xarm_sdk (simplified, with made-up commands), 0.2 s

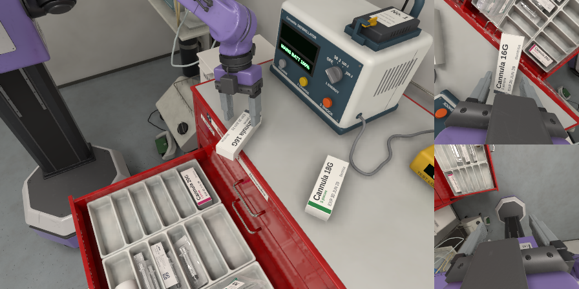R 420 1 1186, 0 0 -100, 0 -100 0, 94. L 621 535 939, 29 -2 -96, -84 -49 -24, 62. Camera 1047 257 1436, -58 29 -76, 46 89 -2
right.set_servo_cartesian([419.6, 1.0, 1185.6, 180.0, 0.0, 0.0])
right.set_gripper_position(850)
left.set_servo_cartesian([621.2, 535.1, 938.7, -165.8, -9.1, -62.3])
left.set_gripper_position(560)

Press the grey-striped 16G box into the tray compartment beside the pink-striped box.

right.set_servo_cartesian([419.2, 0.2, 1185.9, 180.0, 0.0, 0.0])
left.set_servo_cartesian([615.6, 510.1, 967.7, -168.1, -3.8, -66.0])
